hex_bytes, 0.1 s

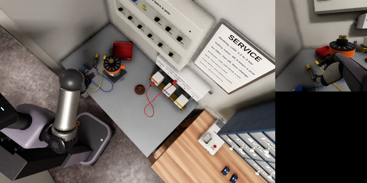R -292 1052 459, -35 62 70, 90 0 44, 17, tips 13 18 105, 13 60 105, 5 36 62, -8 34 55. Base. Camera 1154, 1 96 27, 100 -1 0

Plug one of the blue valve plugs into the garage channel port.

7D67EB8AA8B57F8767C83800800800800800800800800800800800800800800800
